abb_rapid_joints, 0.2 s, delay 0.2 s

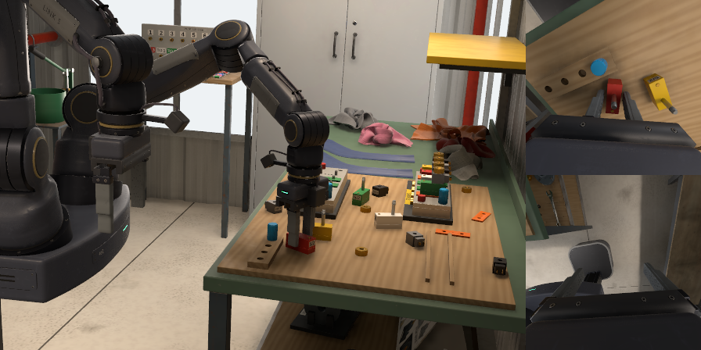R joints 86 -22 59 121 1 61 -23, 296 -316 204, 0 0 -100, -8 -100 0, 110. L joints 9 59 37 83 -58 66 -164, 534 87 37, 0 0 -100, 56 83 0, 34. Torso joints 541. Base. Camera 626 -1330 562, -12 96 -27, 99 13 4
T_ROB_R: MoveAbsJ [86.0,-21.7,59.5,121.2,1.1,60.8,-22.5], vmax, fine, tool0;
T_ROB_R: g_MoveTo 110.0;
T_ROB_L: MoveAbsJ [9.0,59.2,37.0,83.4,-58.1,65.8,-164.4], vmax, fine, tool0;
T_ROB_L: g_MoveTo 33.7;
Set_torso [541.0];
Set_base [0.0,0.0,0.0];

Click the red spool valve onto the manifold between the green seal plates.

T_ROB_L: MoveAbsJ [9.0,59.0,37.2,83.2,-57.8,66.2,-164.6], vmax, fine, tool0;
T_ROB_L: g_MoveTo 0.0;
